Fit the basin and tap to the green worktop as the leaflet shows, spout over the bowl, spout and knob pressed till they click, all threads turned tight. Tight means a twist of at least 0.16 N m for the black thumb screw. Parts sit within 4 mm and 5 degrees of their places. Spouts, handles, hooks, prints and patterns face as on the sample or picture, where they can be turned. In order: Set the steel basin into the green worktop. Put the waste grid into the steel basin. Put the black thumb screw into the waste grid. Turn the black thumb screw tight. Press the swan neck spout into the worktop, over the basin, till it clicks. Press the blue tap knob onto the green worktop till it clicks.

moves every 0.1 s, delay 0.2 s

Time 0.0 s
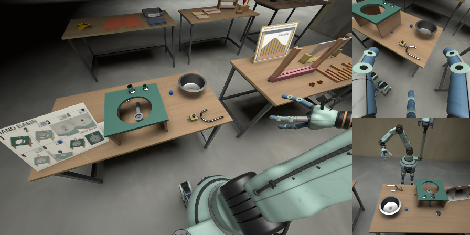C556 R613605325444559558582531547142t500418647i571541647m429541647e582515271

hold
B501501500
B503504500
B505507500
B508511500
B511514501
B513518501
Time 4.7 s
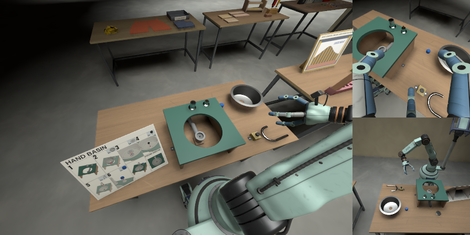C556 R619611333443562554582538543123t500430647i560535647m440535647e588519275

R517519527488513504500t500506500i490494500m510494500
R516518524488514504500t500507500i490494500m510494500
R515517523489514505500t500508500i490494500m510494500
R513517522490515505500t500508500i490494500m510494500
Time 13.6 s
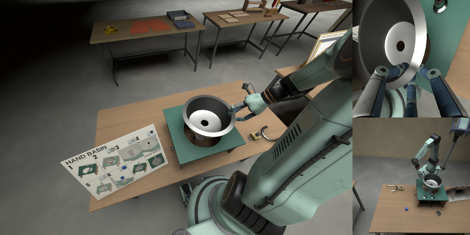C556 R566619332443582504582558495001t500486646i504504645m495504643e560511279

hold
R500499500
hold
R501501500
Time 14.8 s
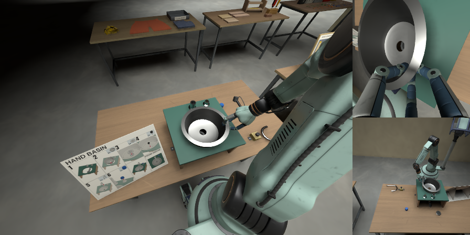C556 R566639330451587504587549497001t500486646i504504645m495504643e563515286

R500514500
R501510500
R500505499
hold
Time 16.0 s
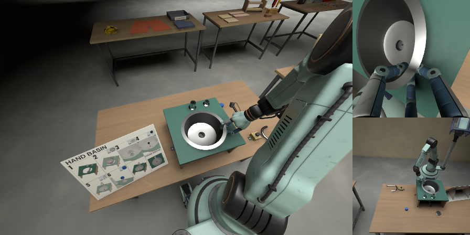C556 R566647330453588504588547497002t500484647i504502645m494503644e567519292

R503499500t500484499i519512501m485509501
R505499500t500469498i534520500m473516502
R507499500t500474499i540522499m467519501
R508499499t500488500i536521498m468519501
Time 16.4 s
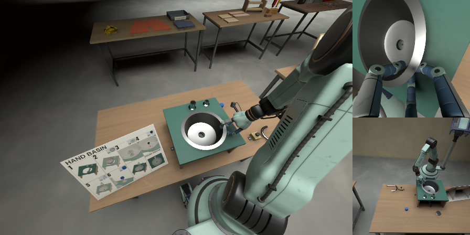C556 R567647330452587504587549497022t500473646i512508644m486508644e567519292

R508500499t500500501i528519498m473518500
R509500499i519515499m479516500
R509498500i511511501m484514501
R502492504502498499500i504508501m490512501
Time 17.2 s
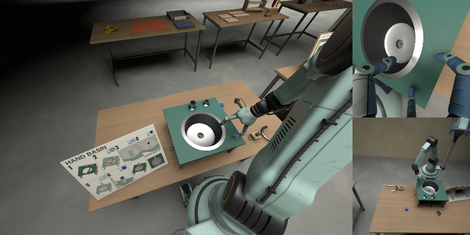C556 R570640333454588505589546503097t500456647i553533644m447532645e566517289

R462481533503484495500i492494501m509493500
R461484534502485494500m505496500
R461487534502486494500
R460489534502487493500
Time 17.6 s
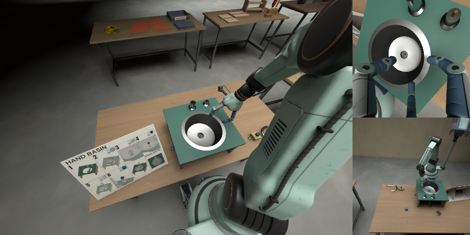C556 R554631346462593499589537526074t500456647i539523647m460523646e556515288

R459491535502488493500
R460493535503490493500
R460495534503491492500
R460497534503492492500
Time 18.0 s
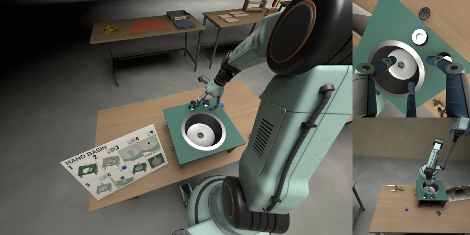C556 R536627362473596495586526544072t500456647i538522647m462522646e548517293

R459500535504494493500
R459505535505495493500
R459509534505496493500
R461515533504497494500
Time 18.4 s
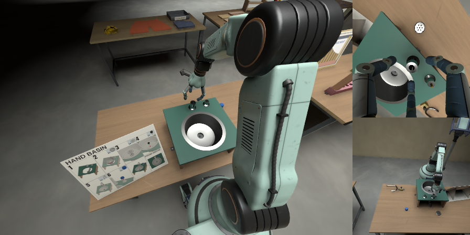C556 R519626377486599497583513554072t500456647i538522647m462522646e539523301

R464522531504497495500
R470532526502498495500
R477541520500499495500
R486549513499500497500
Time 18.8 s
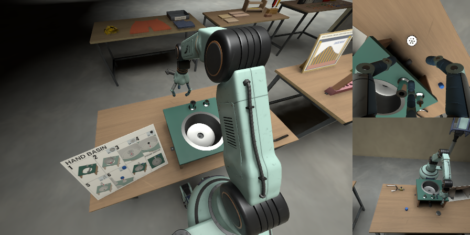C556 R502633391495600502581503559072t500456647i538522647m462522646e529535312

R495551505499500498500
R501553501
R501554499
R501550499
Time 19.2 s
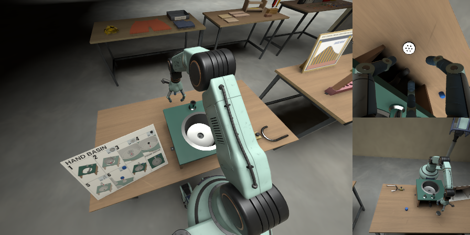C556 R497655396501600500581500559072t500456647i538522647m462522646e522551323

R501546499
R501536500
R500524500
R500513500
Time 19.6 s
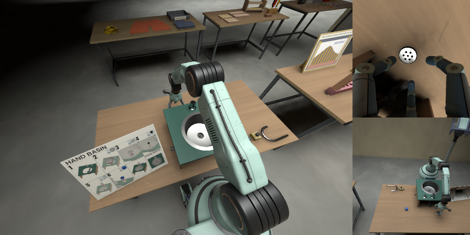C556 R497676396501600500581500559072t500456647i538522647m462522646e520563328

hold
hold
hold
R496506496
R492512493
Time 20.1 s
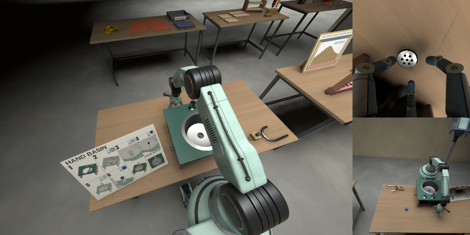C556 R497681396500600500581500559072t500456647i538522647m462522646e519567330

R493517495
R497520498
R500520500
R500516500
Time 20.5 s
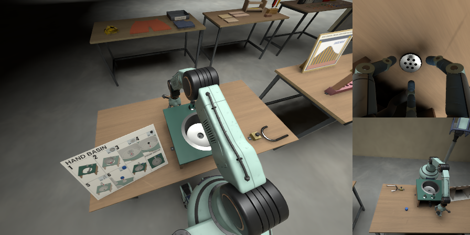C556 R495685394500600500581500559072t500456647i538522647m462522646e518569330

R500509500
hold
R500503499
Ri502500501
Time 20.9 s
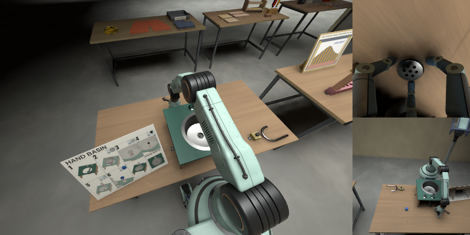C556 R495692394500600501581499559071t500456647i537522646m462522646e517574332

hold
R500499499
R500497498
R500497499
R500498500
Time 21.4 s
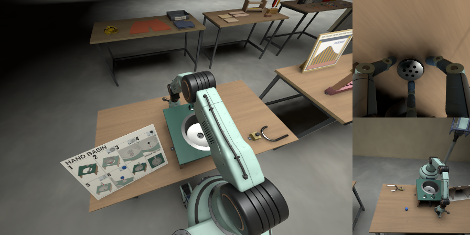C556 R495691394500600501581499559072t500456647i538522647m462522646e517573331

Ri499500500
hold
Rt500506500i494497500m505497500
Rt500512500i489494499m510494500
Rt500509500i493496499m507496500
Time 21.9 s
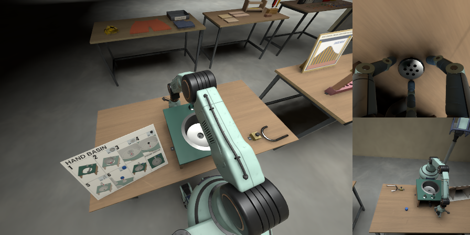C556 R495691394500600500581500559072t500456647i539522647m462522646e517573331

Rt500504499i494497499m505497499
Rt500504498i493496498m507496498
hold
R500498500t500506499i493496498m507496498
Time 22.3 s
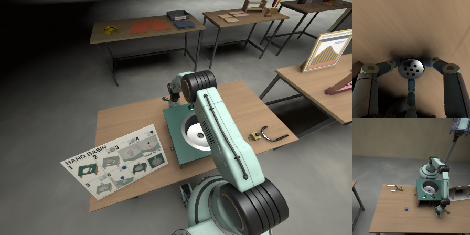C556 R495691394500600500581500559056t500464647i531518647m469518647e517573331

R500489500
R500479500
R500466499
R501455498500499500500
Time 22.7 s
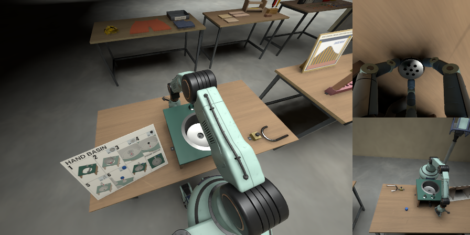C556 R495689394500600500581500559054t500465646i530517646m469518646e517571331

R503449496500497500500
R505449493499497500500
R507449491499496500500
R508450488500496500500
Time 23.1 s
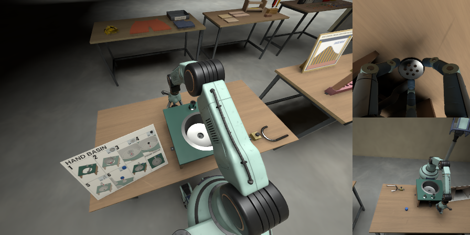C556 R495671393500600501579499561054t500465646i530517646m469518646e519558326

R511453483500496500500
R514454479499495500500
R517458475499495500500
R520462471499495500500
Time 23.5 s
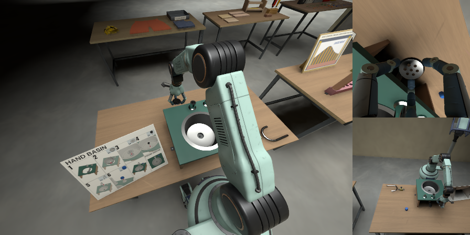C556 R499649387500600501576499565054t500465646i530517646m469518646e524541317

R523469467499494500500
R526474463500494500500
R528481460500495499500
R529488459499495499500
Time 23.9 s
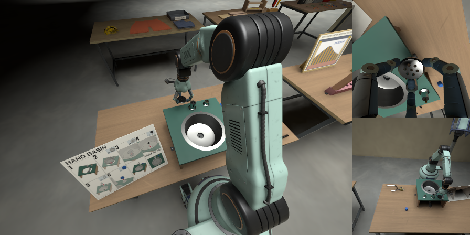C556 R508632375500600501570500572054t500465646i530517646m469518646e530526303

R529496458499495500500
R530503457499495500500
R529511458499496500500
R528518459499496499500
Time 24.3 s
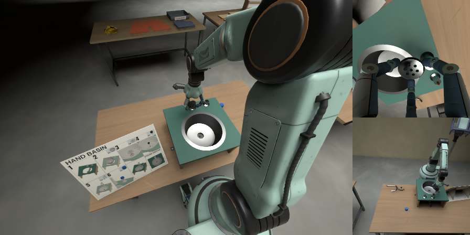C556 R520627356500600501564499577054t500465646i530517646m469518646e537515287

R525525464499496499500
R521532469499497500500
R515538479
R509540488500499499500
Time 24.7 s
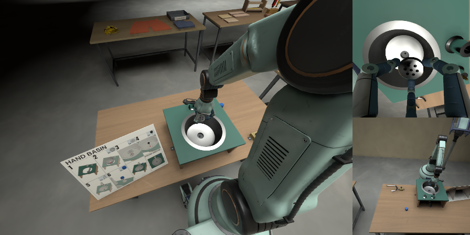C556 R532635339500600501559499581054t500465646i530517646m469518646e541511278

R503533495
R500523498
R500511500
R500503500
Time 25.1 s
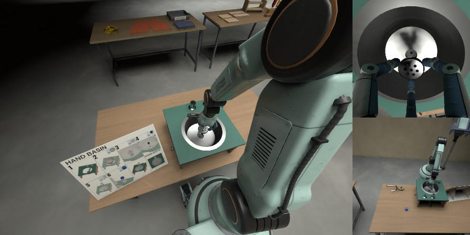C556 R537651332500600500557500582054t500465646i530517646m469518646e541514287

hold
hold
R500509500500499500500
R500520500500498500500
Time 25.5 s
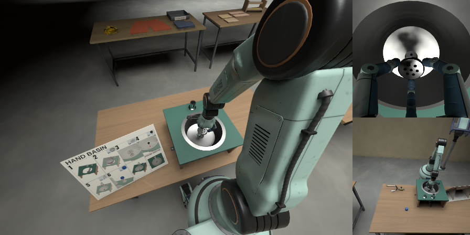C556 R537654332500600501557499582054t500465646i530517646m469518646e540516290

R500527500500498500500
R500529500500498500500
R500522500
R500514500
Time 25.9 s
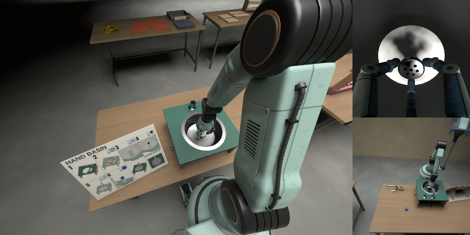C556 R537663332500600500555500584054t500465646i530517646m469518646e539520297

R500506500
Ri494495499m507495499
hold
hold
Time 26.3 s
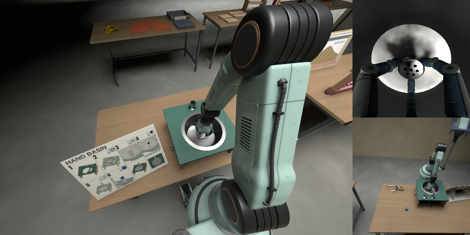C556 R537669332500600500555500584054t500465646i530517646m469518646e539524303

Rt500503499i497498499m503498499
Rt500501500i500501500m500500499
Rt500498500i502502500m498501500
Rt500496500i503502500m496502500
Rt500494500i505503500m495503500
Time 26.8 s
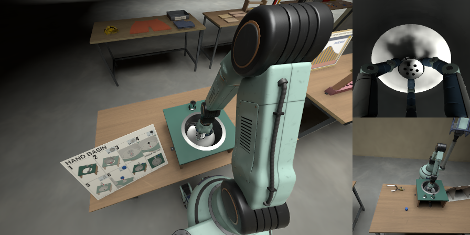C556 R537669332500600500555500584055t500464646i531517647m469518647e539524303

hold
hold
hold
R500495500
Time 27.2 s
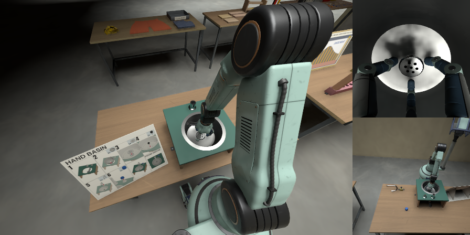C556 R537669332500600500555500584066t500459647i535520647m464520647e539524303

R500485500
R503472500500499500500
R507460500500497501500
R516456501501496501500
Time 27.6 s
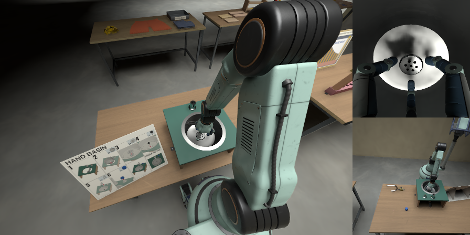C556 R537666332500600500554500584068t500458647i536521647m463521646e539522300

R528459502503495500500
R538468502505493499500
R546475503507492498500
R550482503508491497500
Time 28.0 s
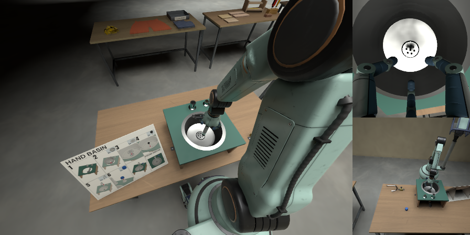C556 R544648333499600503550498587068t500458647i536521647m463521646e544513284

R552488503507490495500
R552493503506490494500
R553497503505490493500
R554500503504489492500
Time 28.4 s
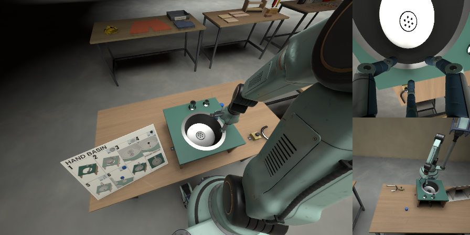C556 R565639334502599514537486592068t500458647i536521647m463521646e548509274

R553503504504489492500
R553506504503490492500
R553509503502490491500
R553512503500490492500
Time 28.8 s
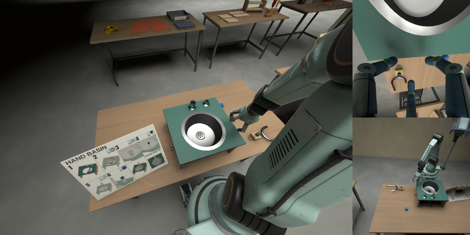C556 R589638336509597522520477595068t500458647i536521647m463521646e554510276

R551515503497491494500
R552518504495491497500
R551521505492492500500
R547525504489493504500
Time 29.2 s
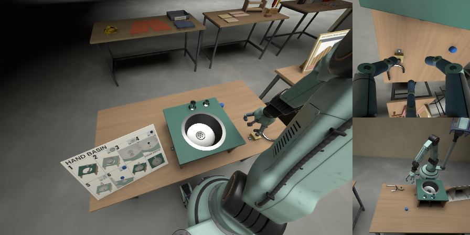C556 R612642337515596523503476597068t500458647i536521647m463521646e565514284

R543530504488494507500
R534537504489495508500
R520543502491497507500
R509540501494498504500
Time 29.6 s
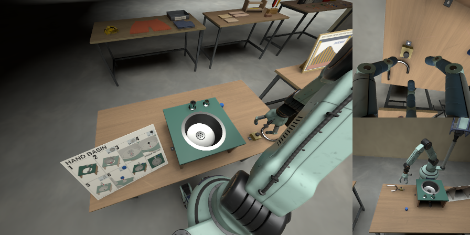C556 R633653338507599509492491599068t500458647i536521647m463521646e584527295

R502529501
R499517500500500500500
R499506499
R500501500
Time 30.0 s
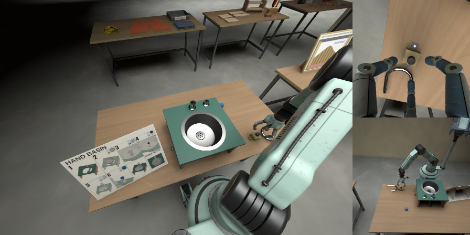C556 R638670339500600500489500599068t500458647i536521647m463521646e594541304

R500500500
hold
R501504501t500512500i489494500m510494500
R503510502
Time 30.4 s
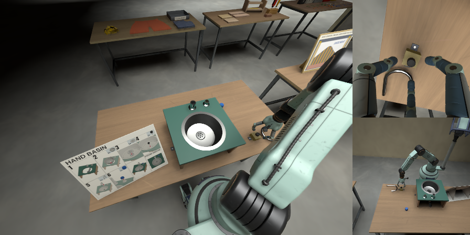C556 R638671338500600500489500599068t500458647i536521647m463521646e595542304

R503516502t500512500i489494500m510494500
R502519502t500504499i495497498m505497499
R501519501t500516494i481489491m519489492
R500516500t500504499i495497499m505497499
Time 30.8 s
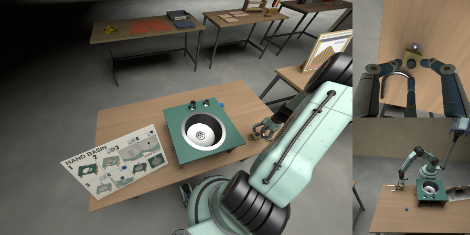C556 R639676339500600500489500599044t500471647i526515647m473515647e597545306

R500510500t500515495i482490492m518490492
Rt500515493i481489489m519489489
Rt500510496i487493494m512493494
Rt500504499i494497499m505497499
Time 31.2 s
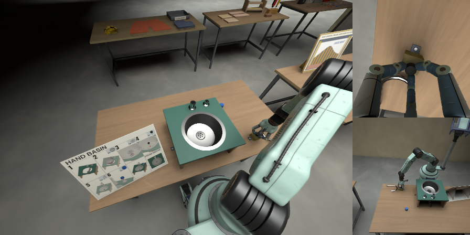C556 R640682339500600500489500599020t500481644i515509643m484509643e599550308

Rt500500501i500500501m499501501
Rt500504499i494496498m505497498
Rt500512495i486491492m514492492
Rt500516492i481488488m519489488
hold
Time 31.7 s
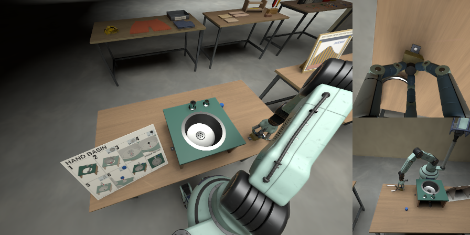C556 R640682339500600500489500599022t500480644i515509644m483509644e599550308

R500496500m518490489
R500486500
R500473500
R499460500500499500500
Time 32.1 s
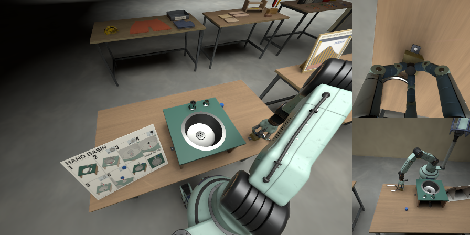C556 R640681339500600500489500599019t500481644i514508643m485509643e599549308

R493453499500496500500
R485452499500493500500
R477456499500491500500
R469460498499488501500
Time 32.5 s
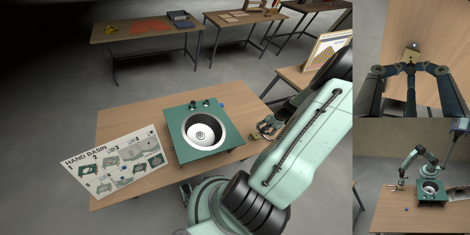C556 R638666339500600501486499599019t500481644i514508643m485509643e593539303

R464465498499487501500
R460468498500485500500
R458473497500484500500
R456476497500483501500
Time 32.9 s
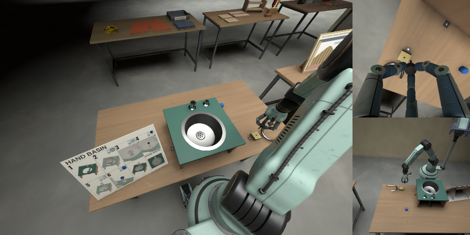C556 R625648338500600500470500595019t500481644i514508643m485509643e580525295

R456478497500483501500
R456481497499483501500
R455484497499482501500
R454486497500482501500
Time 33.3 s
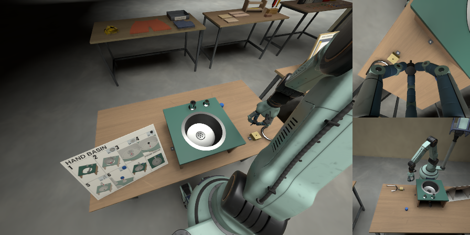C556 R606637337501600501447500585019t500481644i514508643m485509643e565516287

R454487497500482501500
R453489497500482501500
R452491497500483501500
R451493497500483501500
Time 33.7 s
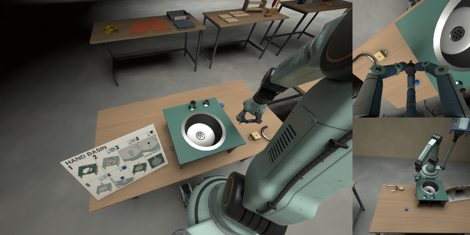C556 R586630336500600500426500567019t500481644i514508643m485509643e554511278

R450496496500483501500
R449499496500485501500i481489488m517490490
R449503497499487501500
R450508497499488501500
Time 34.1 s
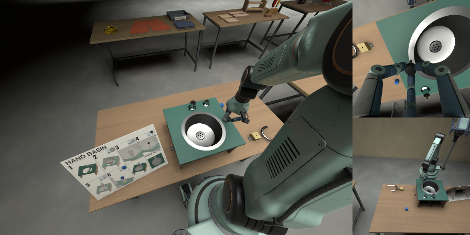C556 R564627334500600501411500545019t500481644i514508643m485509643e547508270

R457518497500490501500
R465528498500492501500
R478530499500495501500
R491525500
